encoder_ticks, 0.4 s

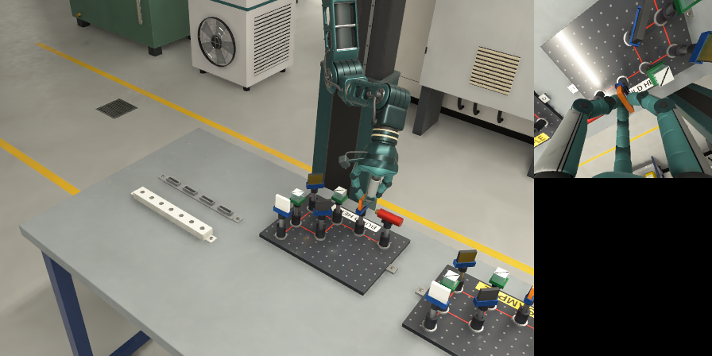R joints -57 15 96 -22 -77 -156, 359 331 976, 5 -9 -99, -87 -49 1, 6, tips 0 -10 151, 13 8 153, -7 4 151. Torso joints 832. Base. Camera 1305 788 1768, -63 -51 -59, -64 77 2
1401,2217,3138,1800,1173,268,6,0,-10,151,13,8,153,-7,4,151,832,0,0,2048

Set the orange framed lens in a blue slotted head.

1401,2218,3140,1801,1171,267,62,0,-43,153,39,22,153,-34,20,153,832,0,0,2048
